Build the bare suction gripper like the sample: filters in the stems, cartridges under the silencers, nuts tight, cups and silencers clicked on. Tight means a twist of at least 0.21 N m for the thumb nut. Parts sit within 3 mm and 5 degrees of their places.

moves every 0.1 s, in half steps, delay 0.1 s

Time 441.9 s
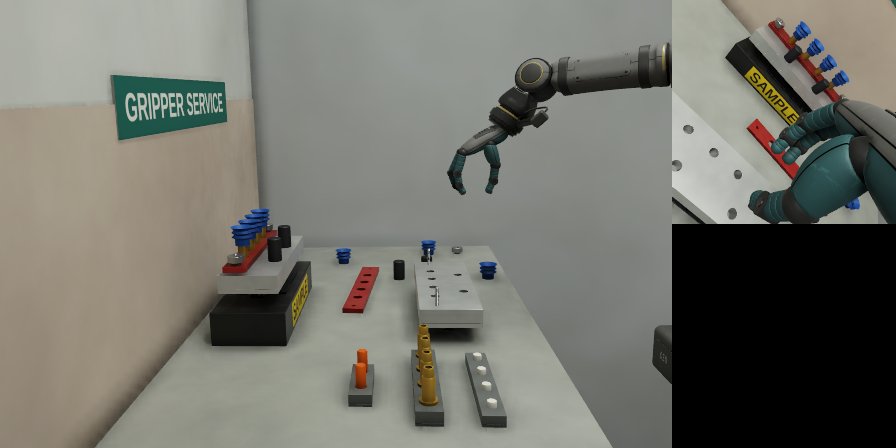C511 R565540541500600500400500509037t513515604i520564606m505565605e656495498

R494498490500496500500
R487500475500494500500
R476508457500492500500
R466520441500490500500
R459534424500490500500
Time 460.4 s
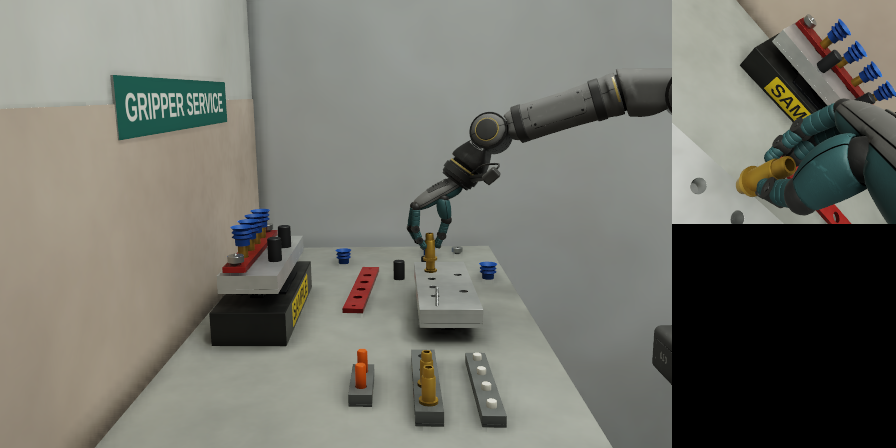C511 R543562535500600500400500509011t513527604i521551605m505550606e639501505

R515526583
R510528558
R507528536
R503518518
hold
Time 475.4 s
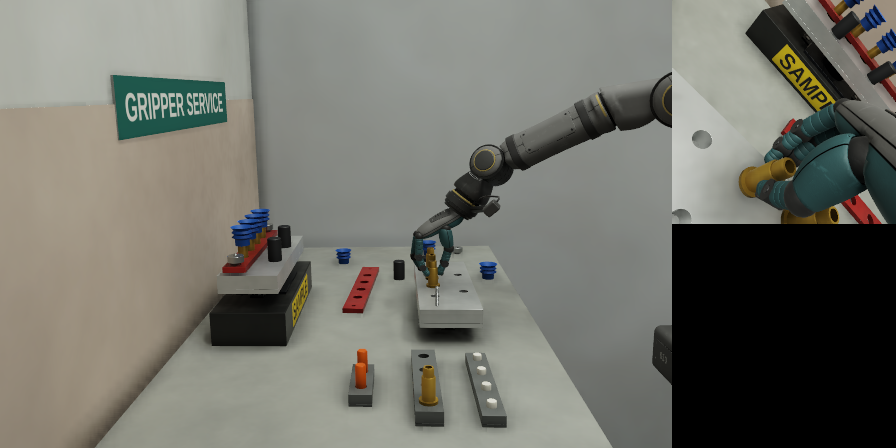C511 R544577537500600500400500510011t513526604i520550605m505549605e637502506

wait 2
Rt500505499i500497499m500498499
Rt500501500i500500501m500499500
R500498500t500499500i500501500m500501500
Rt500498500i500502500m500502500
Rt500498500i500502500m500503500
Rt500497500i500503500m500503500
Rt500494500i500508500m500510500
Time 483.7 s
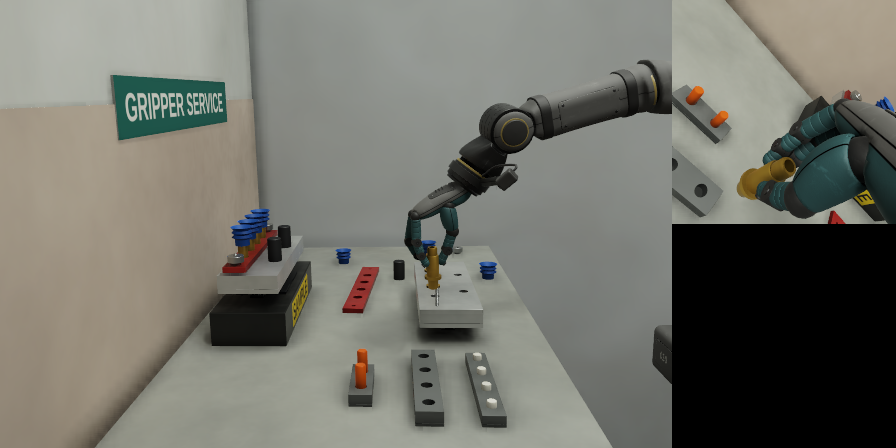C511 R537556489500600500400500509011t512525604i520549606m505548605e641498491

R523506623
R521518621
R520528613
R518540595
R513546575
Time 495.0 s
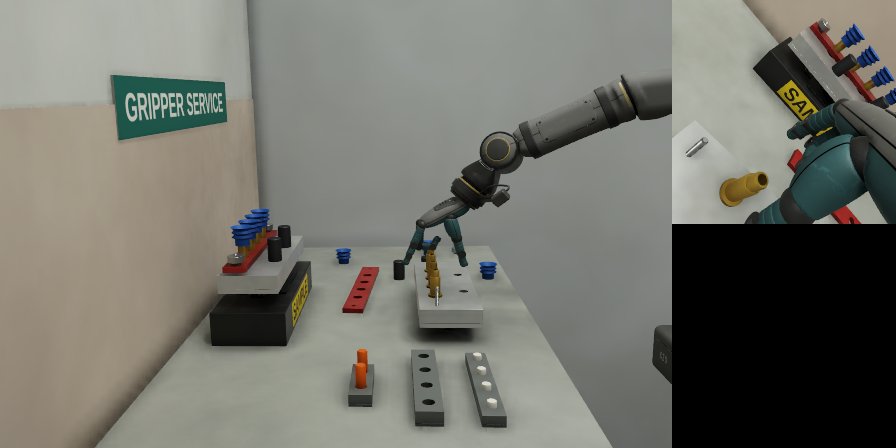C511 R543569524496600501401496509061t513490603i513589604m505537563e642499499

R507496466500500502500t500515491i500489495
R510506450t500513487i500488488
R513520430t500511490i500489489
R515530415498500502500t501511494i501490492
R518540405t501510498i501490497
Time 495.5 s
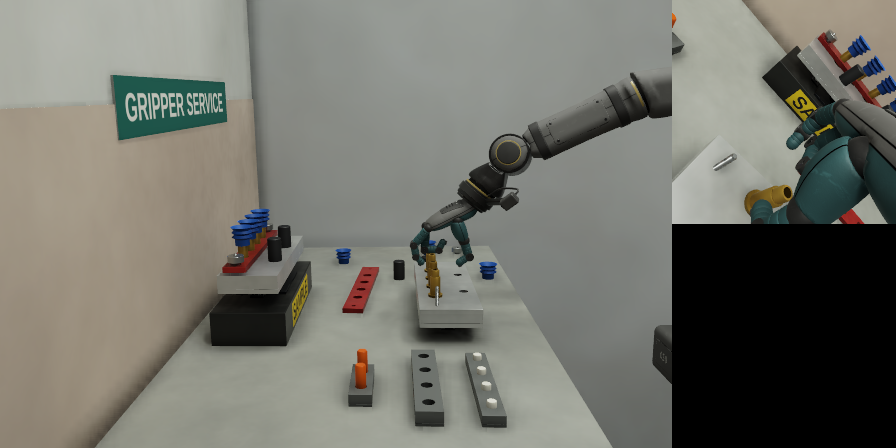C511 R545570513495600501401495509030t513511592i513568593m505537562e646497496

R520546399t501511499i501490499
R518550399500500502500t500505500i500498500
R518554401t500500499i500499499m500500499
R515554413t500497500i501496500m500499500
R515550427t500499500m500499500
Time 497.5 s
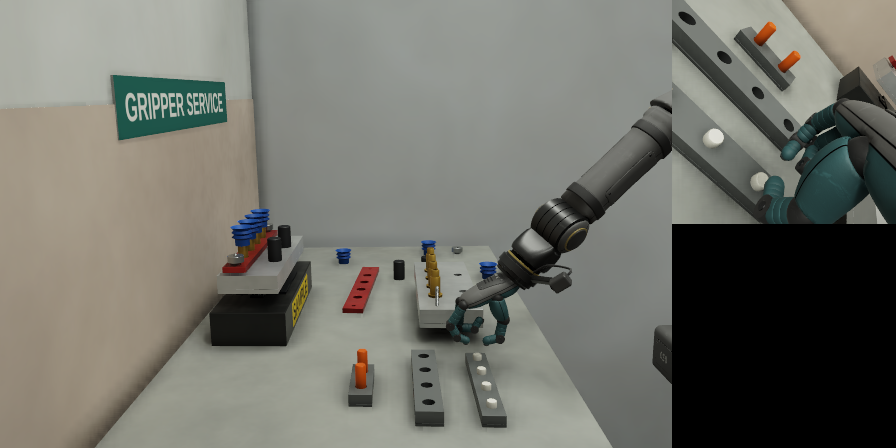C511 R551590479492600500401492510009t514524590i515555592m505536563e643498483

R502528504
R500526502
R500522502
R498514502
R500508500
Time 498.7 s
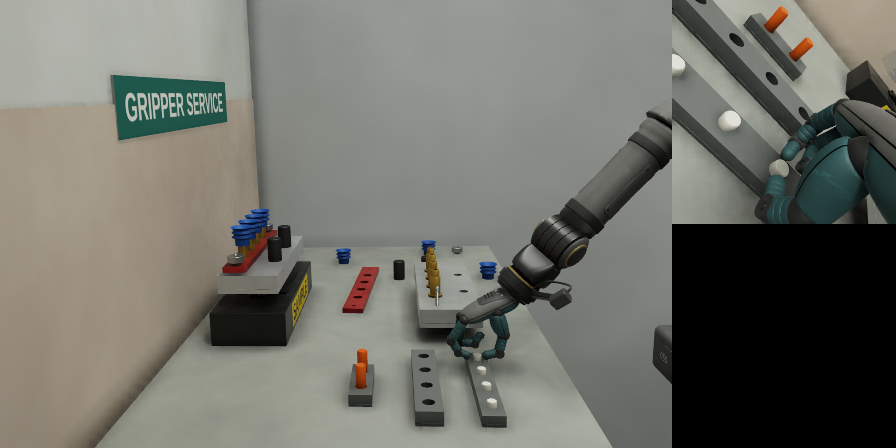C511 R552596480492600500401492509006t514526590i515553592m505536563e641500479

Rt500503501i500495500
Rt500497500i500499499
Rt501499499i501498498m500500499
Rt501501499i501497498m500500497
hold
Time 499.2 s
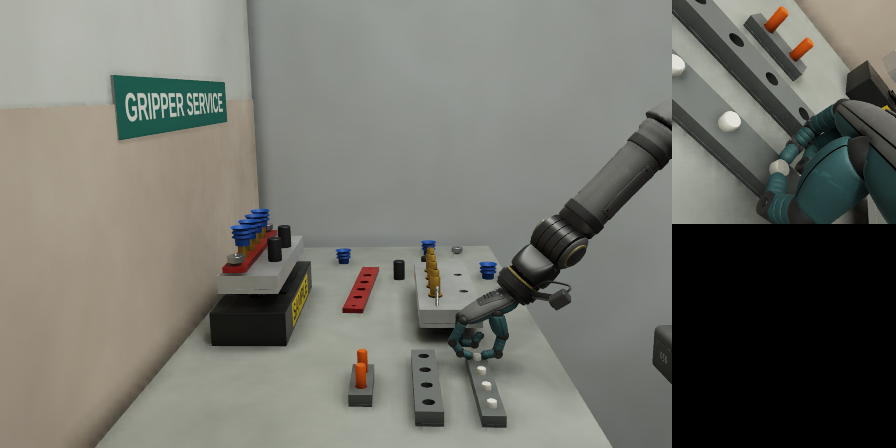C511 R552597480492600500401492509004t514527589i516550591m505536562e640500479

Rm500500497
Rt500502500i500497499m500500497
hold
Rm500500497
Rt501503500
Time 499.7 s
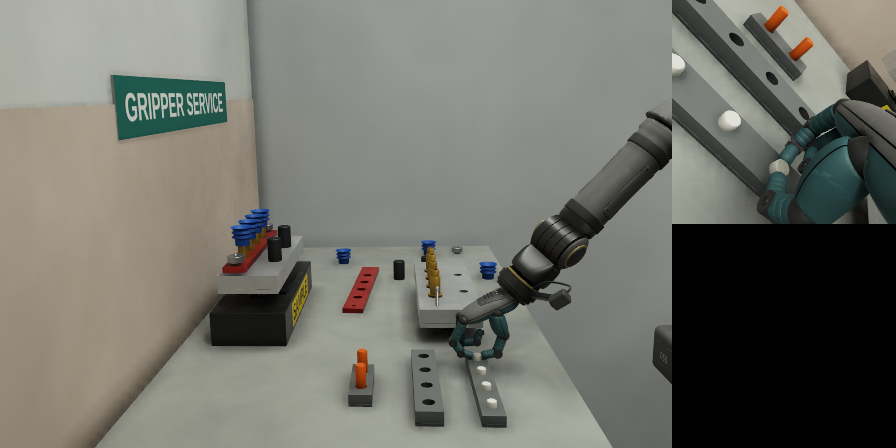C511 R552596480492600500401492509003t514527589i515549591m505536557e640500479

R500498502
R500494502i501497499m500501498
R498490502
R498488502
R500484500
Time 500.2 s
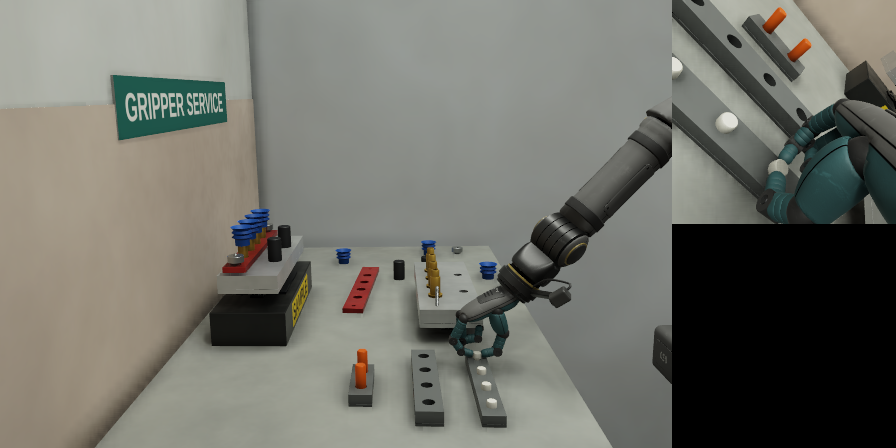C511 R552595480492600500401492510003t515527590i516549591m505537554e641500480

R500480500
R500472506
R498462512
R497450528
R496442548
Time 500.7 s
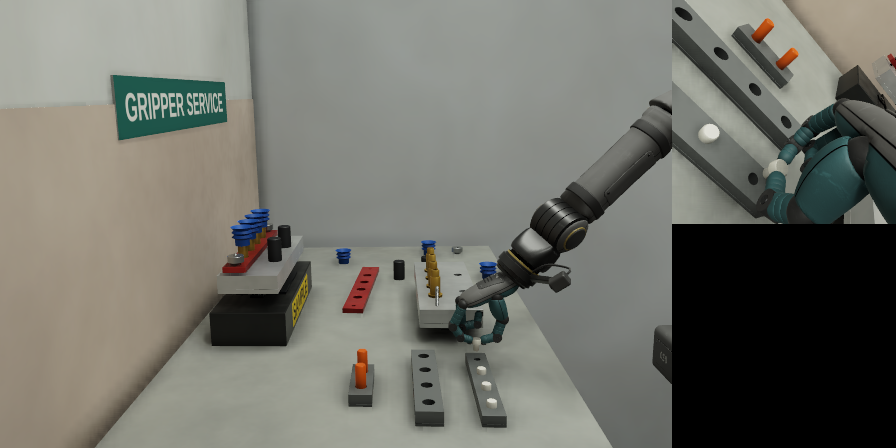C511 R551588482492600500401492510003t515527590i516549591m505537554e645498485

R497436574
R496438594
R494442610t500504498i500496499
R494448618
R493454622502500500500
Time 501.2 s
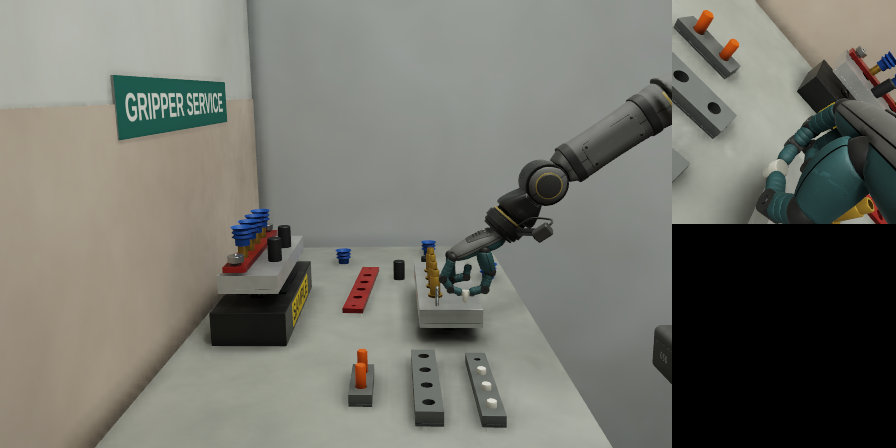C511 R551574503492600500401492510003t515528590i515549592m505537554e650496494

R493460624
R493466628
R493470628
R493474630
R493480628
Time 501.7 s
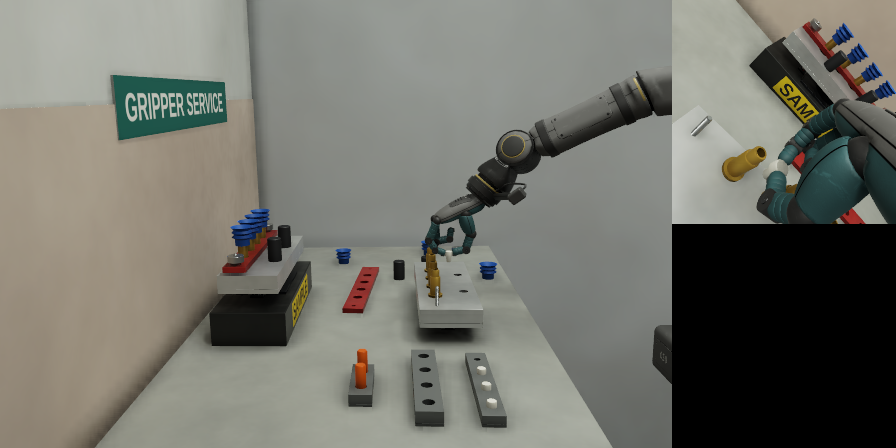C511 R549566532492600501401492510003t515528590i515549592m505537554e646497500

R493486628
R493490624
R494496614
R494504596
R495514570
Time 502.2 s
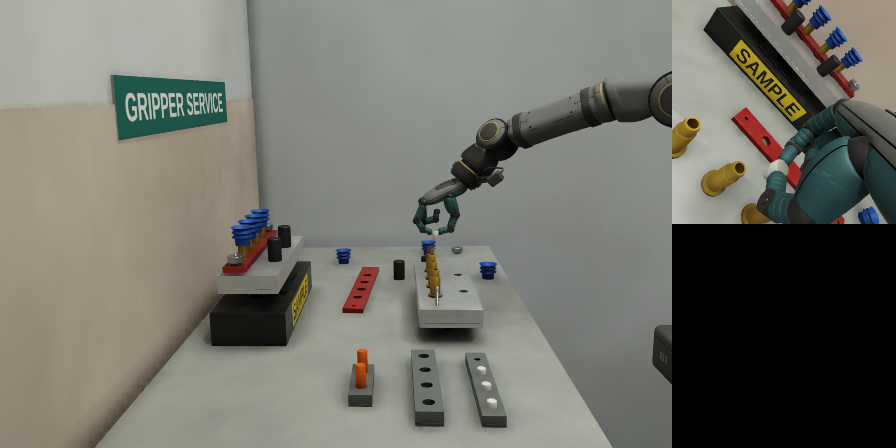C511 R548565559493600501401493509003t515528590i515549592m505537554e637503512

R496520546
R499516522
R500508510
hold
hold
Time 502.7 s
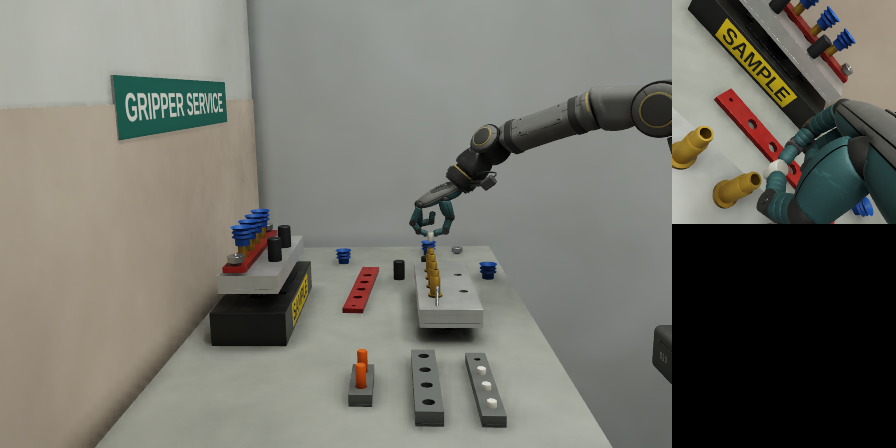C511 R547567565492600501401492510003t515528590i515549592m505537554e635506515

hold
hold
hold
R500500498
hold
R500498498
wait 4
R498504500
R498508500
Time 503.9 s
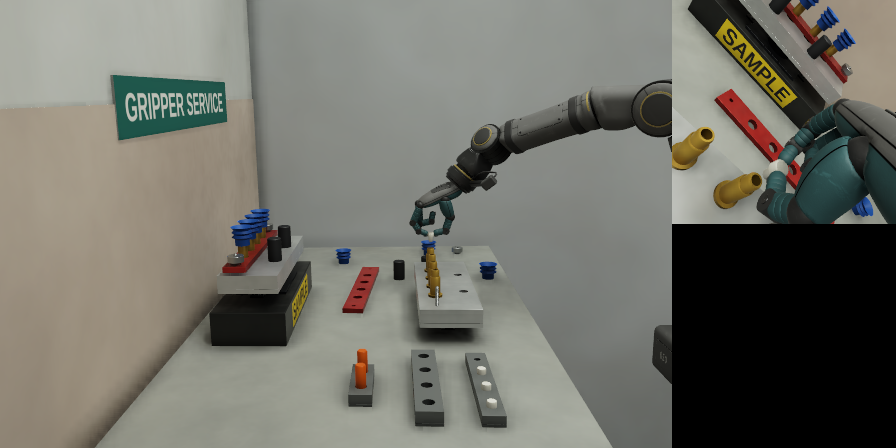C511 R547567564492600501401492510003t515528590i515549592m505537554e635506515

R498512500
R500512502
R500512502
R500512502
R500512500
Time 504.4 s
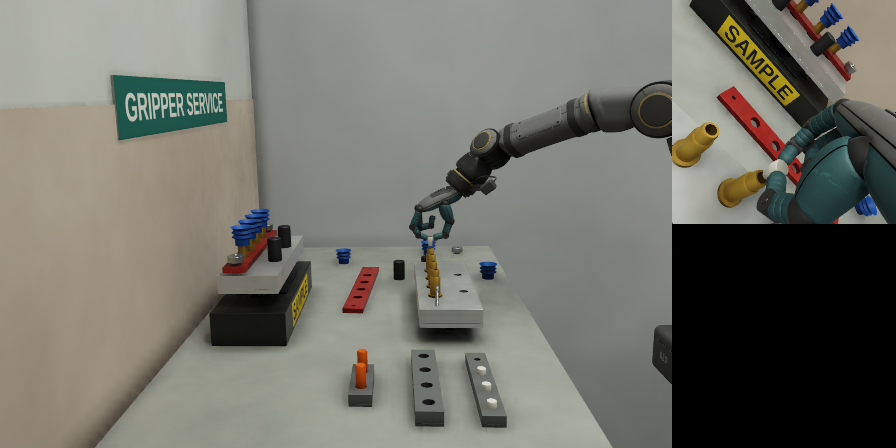C511 R547570565492600501401492510003t515528590i515549592m505537554e635506516

R500512500
R500510500
R500510500
R498510500
R498510500
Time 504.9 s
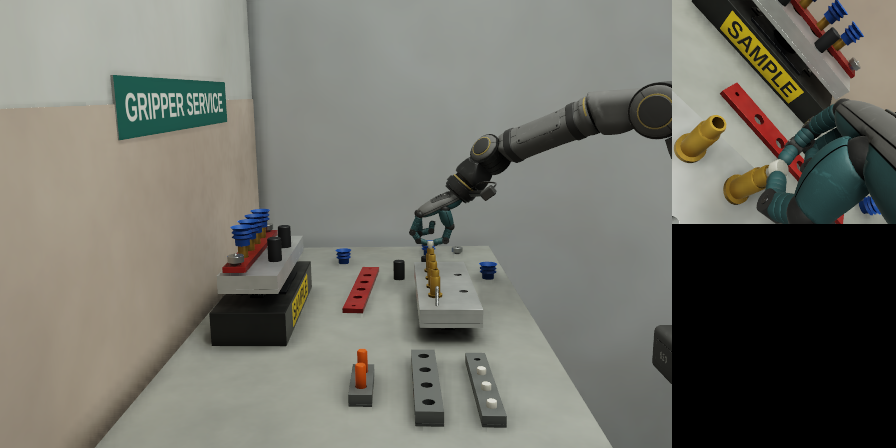C511 R547573565492600501401492510003t515528590i515549592m505537554e635507516

R500508500
R500504500
hold
Rt500503500i501495498
hold
R500500500
hold
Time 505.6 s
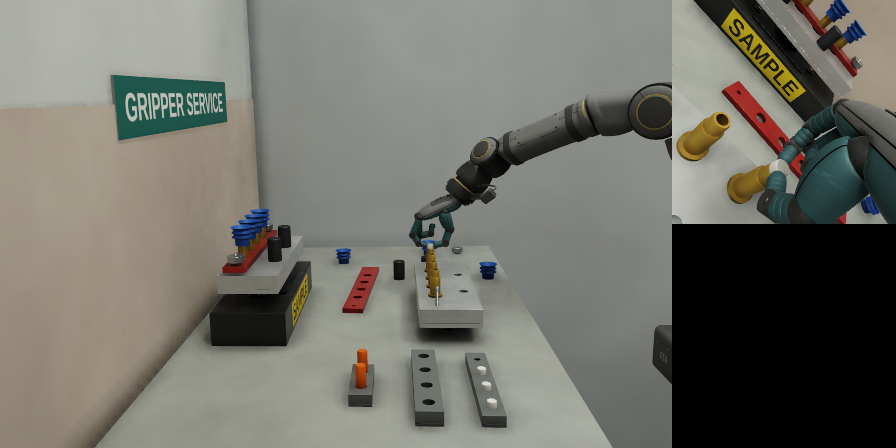C511 R547573565492600501401492510003t515528590i515549592m505537554e634507516

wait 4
Rt500502499i500497498
Rt500501500i500499500
Rt500499500i500501500
Rt500498500i500501500
Rt500497500i500502500
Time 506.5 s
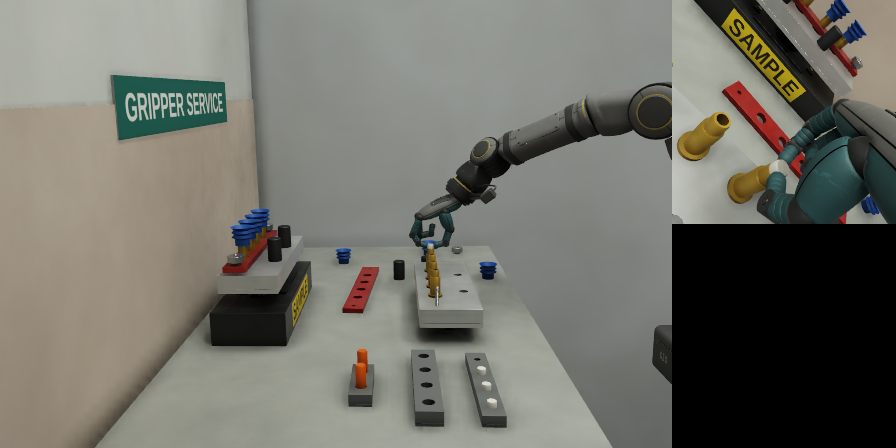C511 R547573564492600501401492510004t514527590i515550592m505537554e635507516

Rt500497501i500503500
Rt500497500i500503500
Rt500499500i500504500m500499503
Rm500500505
Rm500500505
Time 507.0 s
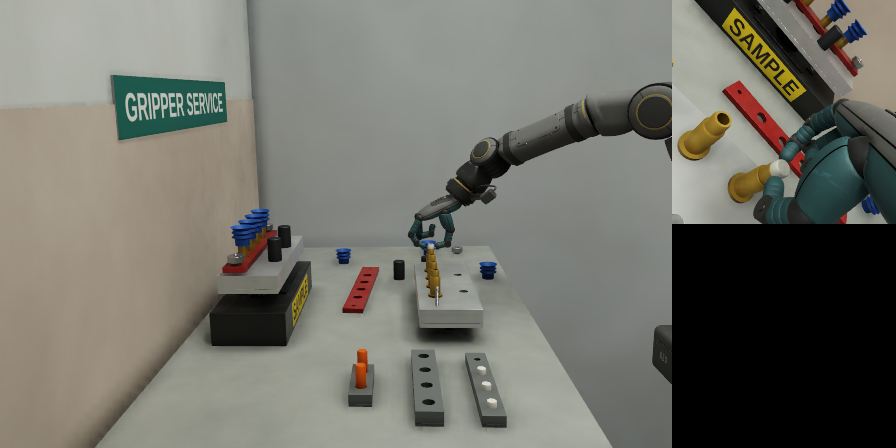C511 R547574565492600501401492510009t514523590i515554592m505537556e635507516

Rm500500505
Ri499500499
hold
Rm500500501
R500494500
R500480500
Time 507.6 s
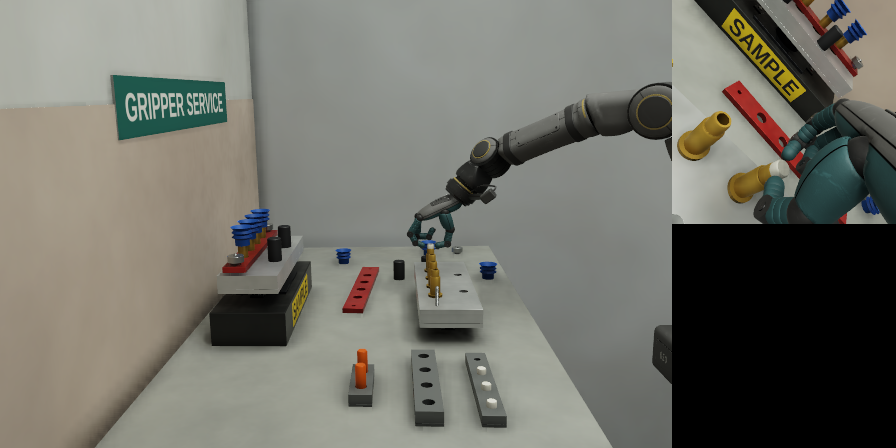C511 R547574565492600501401492510010t514524590i514555591m505537562e635507516

R500464492
R501452472
R502454444
R503466410
R504486388
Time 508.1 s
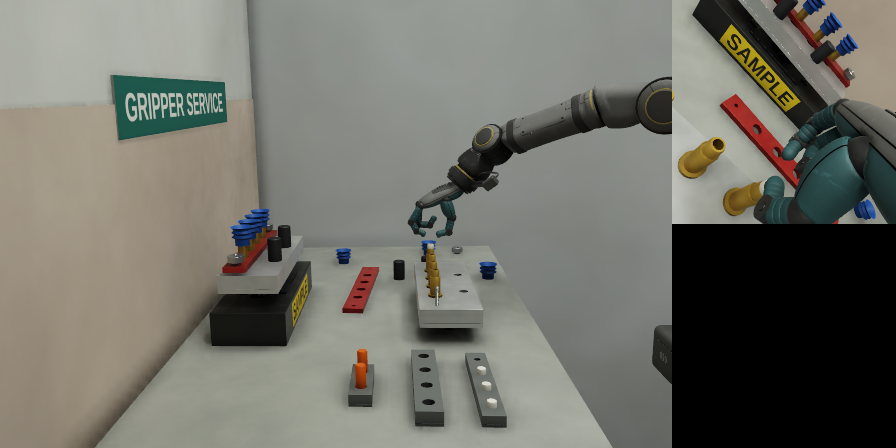C511 R547565558492600501401492510010t514524590i514555591m505537562e639502510

R505502376
R505514372498500500500
R505520372
R505526372
R503530372
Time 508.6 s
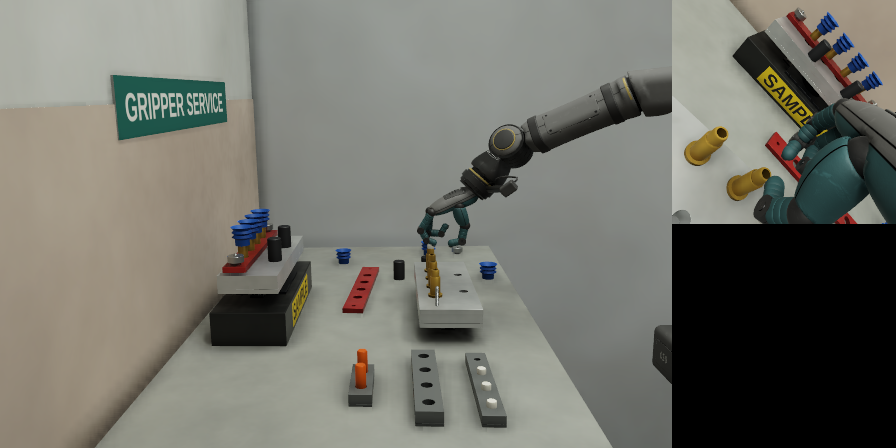C511 R549567529492600501401492510010t514524590i514555591m505537562e647497499

R503534374
R505536376
R505538376
R505542376
R503544376
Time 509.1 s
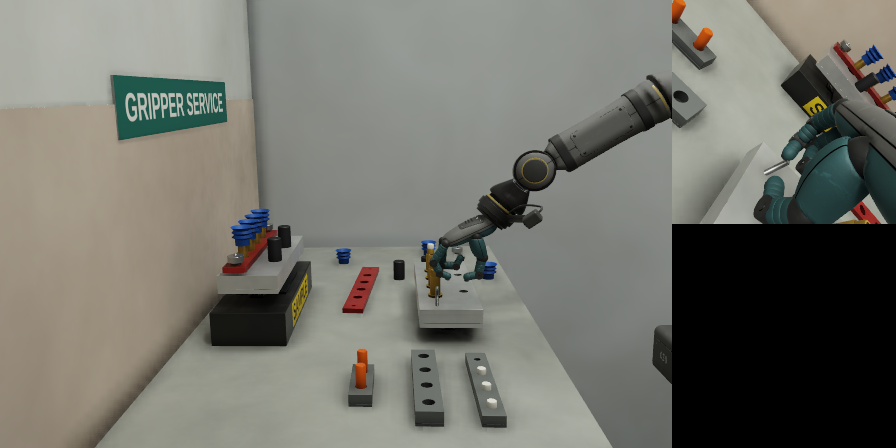C511 R550575500492600501401492510010t514524590i514555591m505537562e649496493

R505546380
R504546386
R504544400
R503540416
R502536440
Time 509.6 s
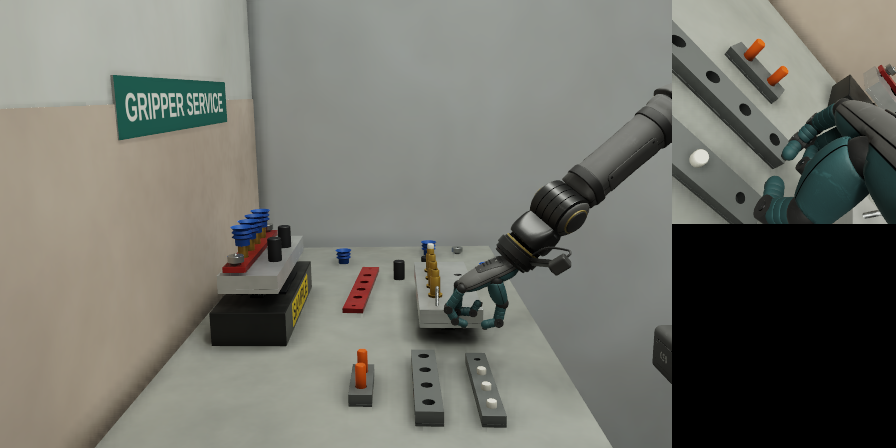C511 R551586474492600501401492510010t514524590i514555591m505537562e645498483

R501530462
R499518482
hold
hold
R500498502
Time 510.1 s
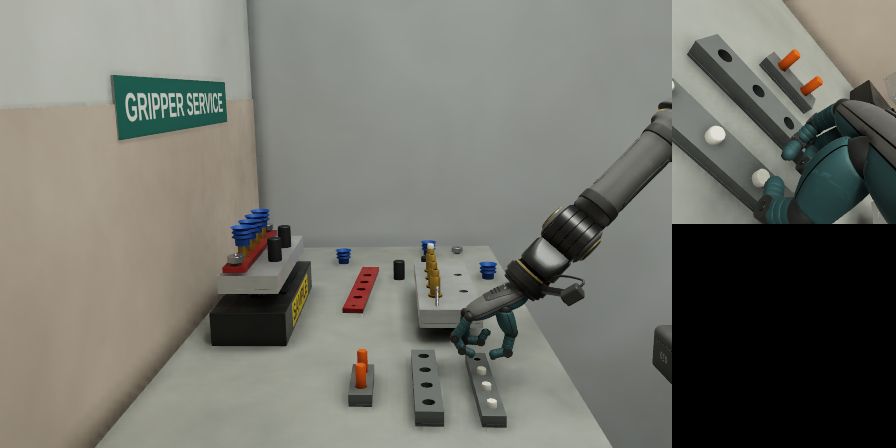C511 R551590467492600501401492510010t514524590i514555591m505537562e643499479

hold
hold
hold
R500500504
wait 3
R496508502
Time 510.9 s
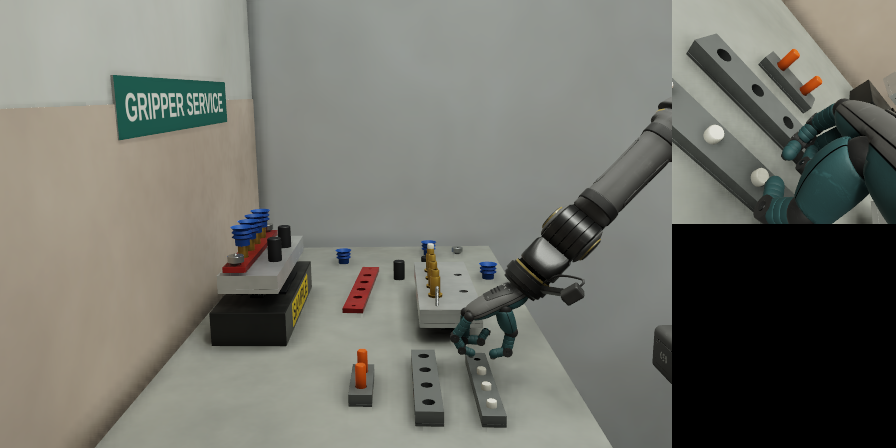C511 R551590467492600501401492510010t514524590i514555591m505537562e643499479

R494518502
R494526502
R498526502
R500522502
R500516502
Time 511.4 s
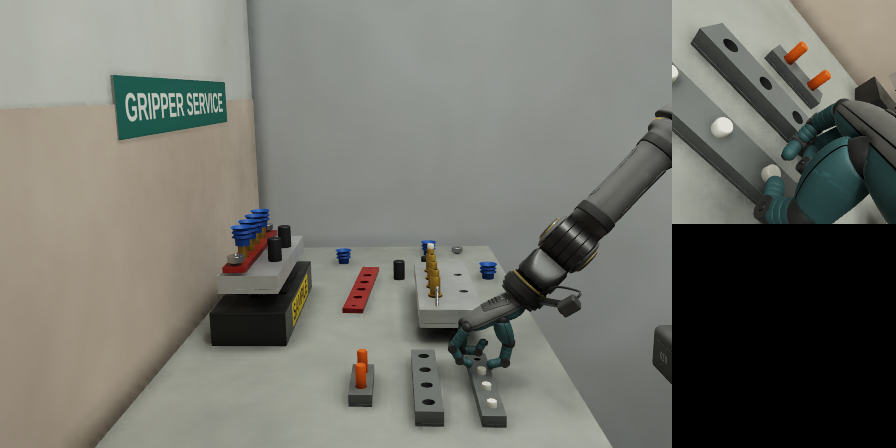C511 R550595467492600501401492510010t514524590i514555591m505537562e640501476

hold
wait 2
Rt500504501i500495501
hold
hold
Rt500502500i501494499
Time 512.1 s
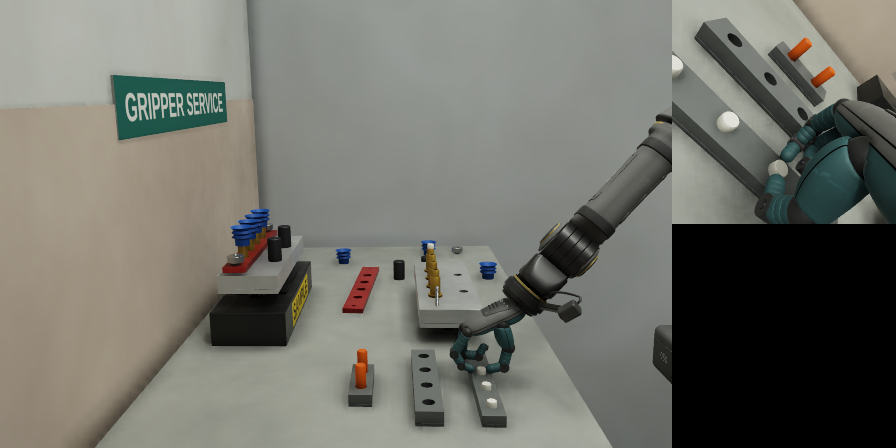C511 R550596467492600500401492510005t514527590i515552592m505537562e640502475

Rt500497500i501494499
Rt500498500i500498499
Rt500501499i500498498m500500499
Rt500503499m500500497
Rt501504499i501497499
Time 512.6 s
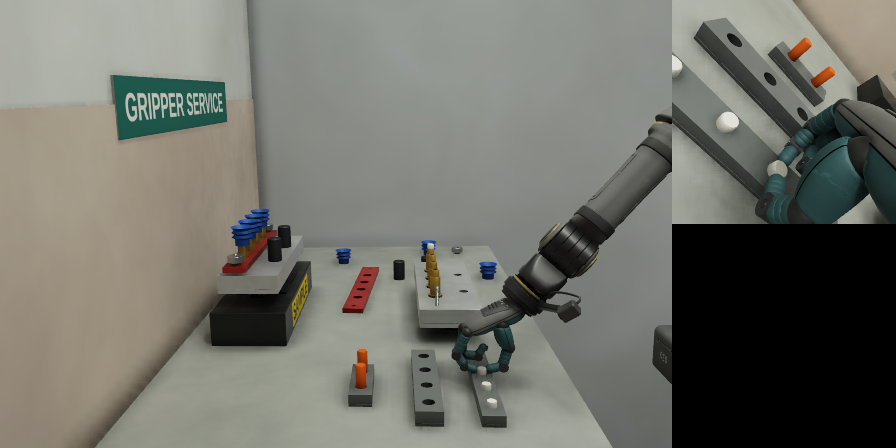C511 R550596467492600500401492510004t514526590i515549591m505537562e640502475

Rm500500497
Rt500502500i500498500m500500497
hold
Rt500502500
hold
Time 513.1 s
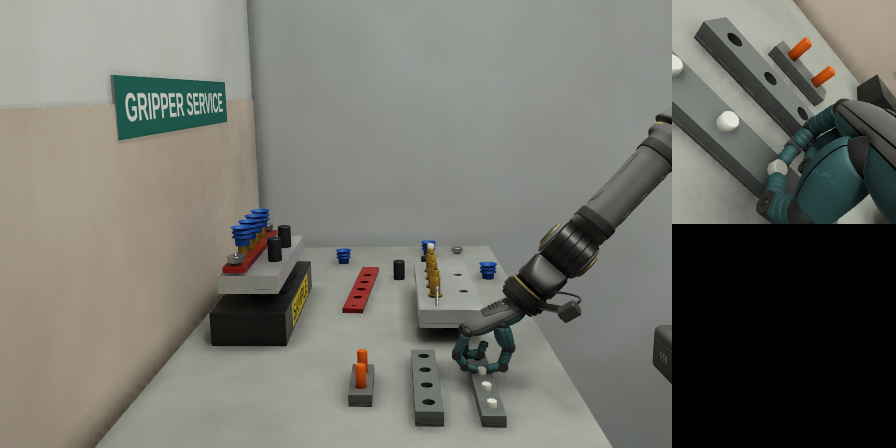C511 R550596467492600501401492510003t514527590i515549592m505537557e640502475

Rt501504499i501496498m500500499
R500496502
R500492502m500500498
R498488500
R498486500t500502499i500497499
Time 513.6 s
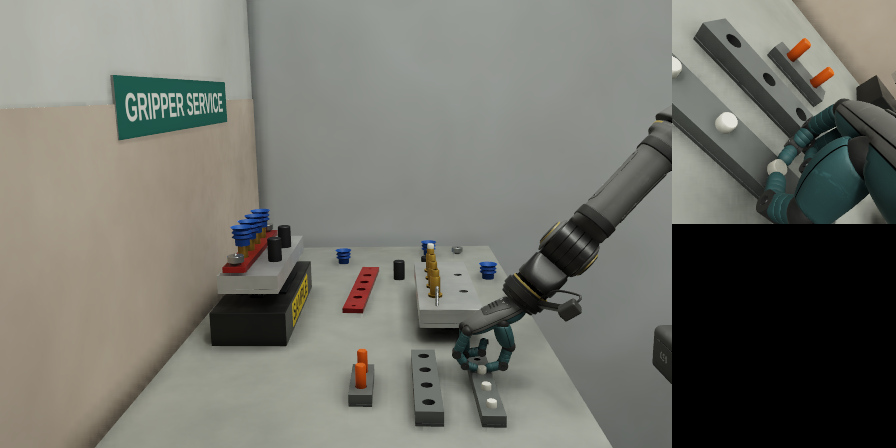C511 R550595467492600501401492510003t515527590i516548592m505537555e641501476

R498482500m500500501
R500478506
R499472514m500500502
R499464530
R496458548
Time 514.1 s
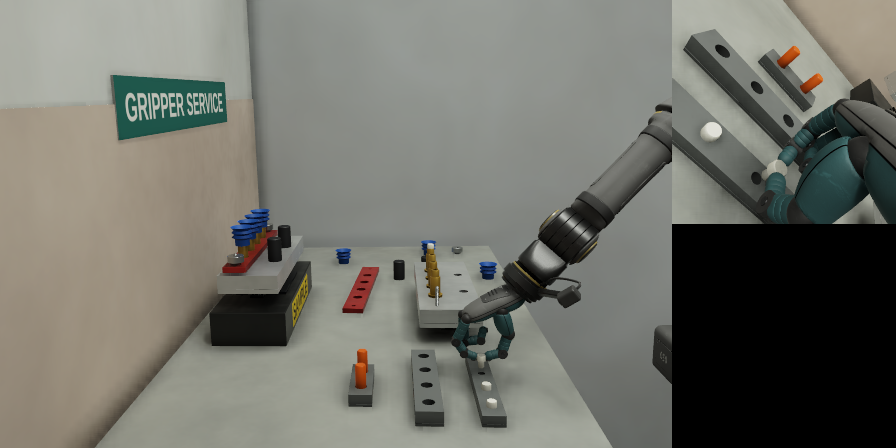C511 R550590469492600501401492510003t515527590i515548592m505537557e643499481

R495452570
R495448592
R494446606
R494446614
R494450618
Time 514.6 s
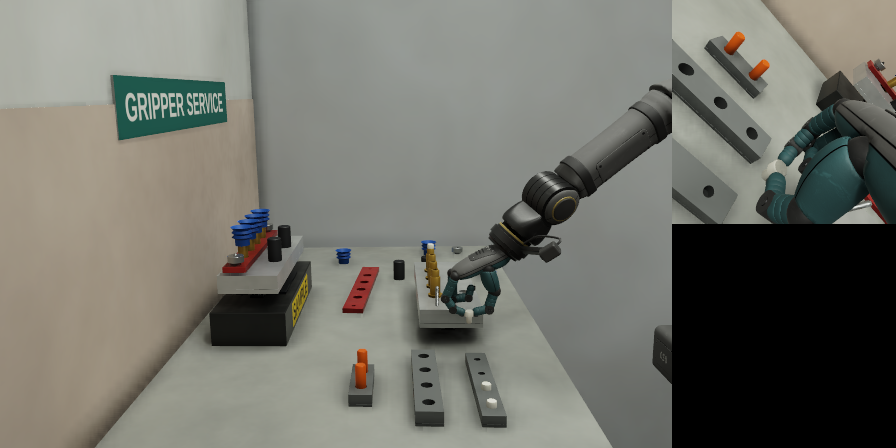C511 R549578490492600500401492510003t515527590i515548592m505537557e648496491

R493454620
R493456622
R493458622
R493462624t501503499
R491466624t501504499
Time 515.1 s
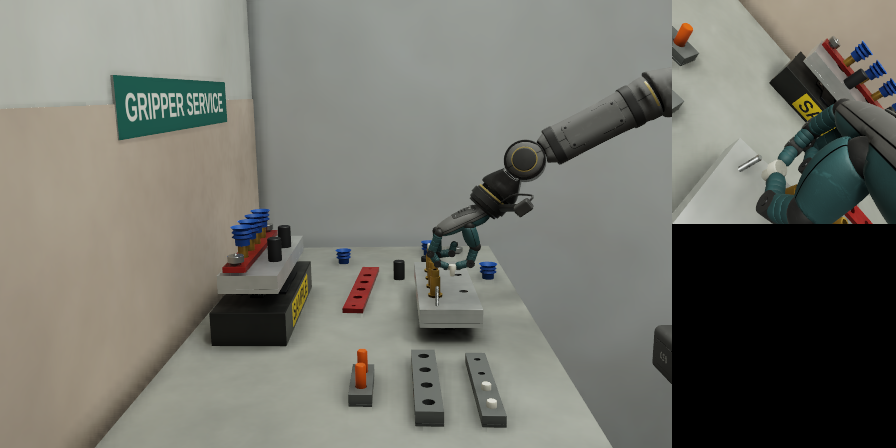C511 R548568517492600500401492510003t515527590i515548592m505537557e648496498

R493472624i501496498m500500499
R493478624
R494486616t500504499m500501498
R494498602
R495510580
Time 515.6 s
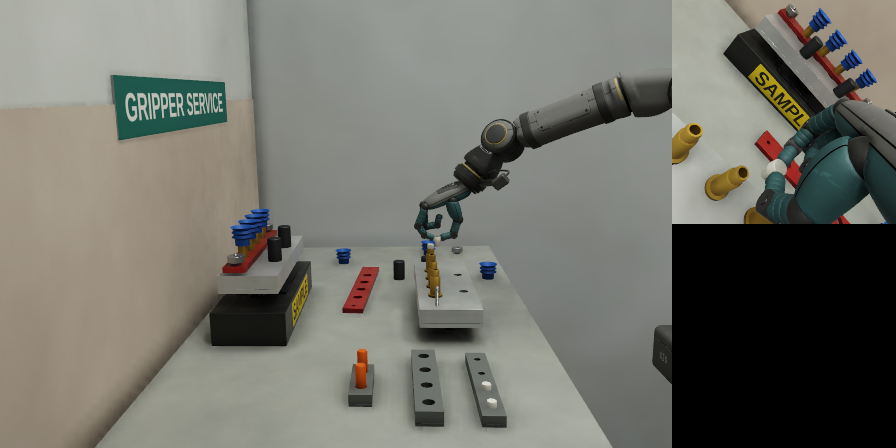C511 R546564544492600500401492510003t515527590i516548592m505537555e642500507

R498522552
R499522528
R500514512t500503499i500497499
Rm500499501
hold
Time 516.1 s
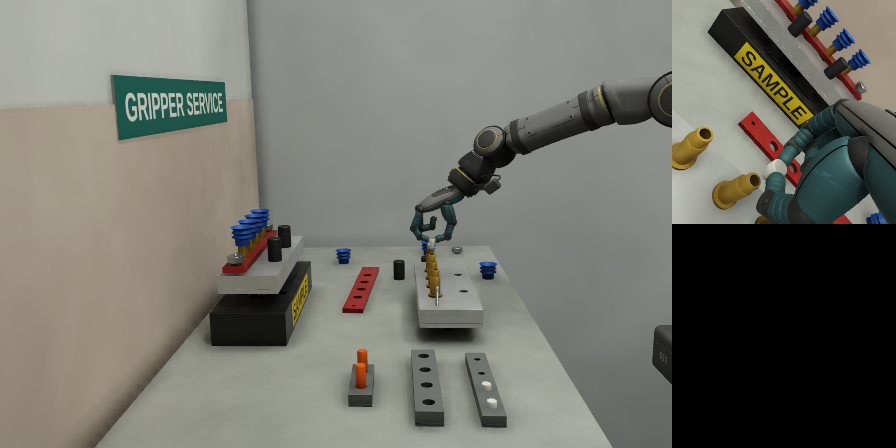C511 R546567552492600500401492510003t515527590i515548592m505537555e639502510

Rt501503499m500499502
hold
hold
hold
R498500498
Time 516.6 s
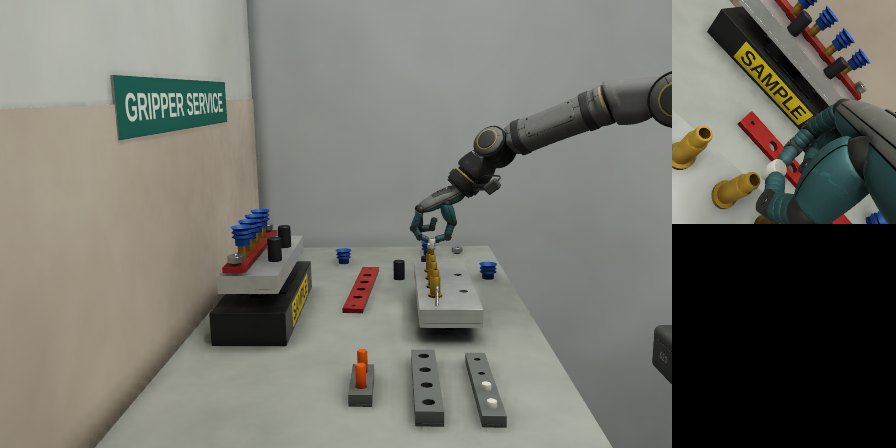C511 R546567552492600500401492510003t515527590i515548592m506536557e639502510

hold
hold
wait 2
R502504502
R502508502
R502510502
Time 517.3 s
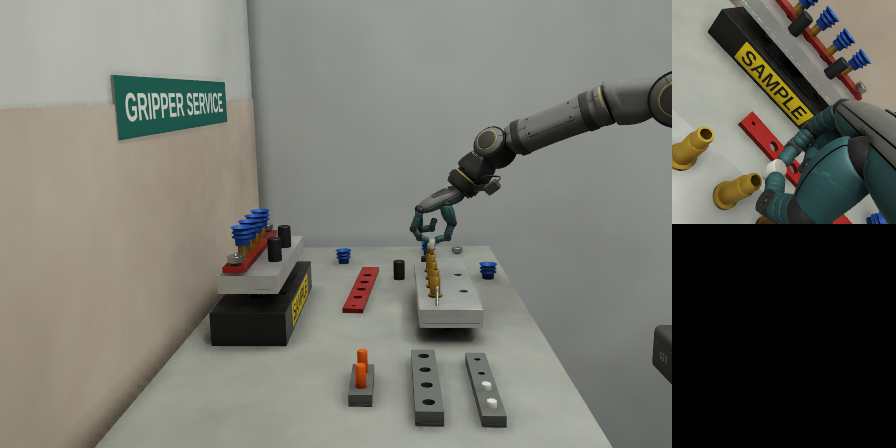C511 R546568551492600501401492510003t515527590i515548592m506536557e639502510

R500510500
R500512500
R498512500
R498510500
R500510500
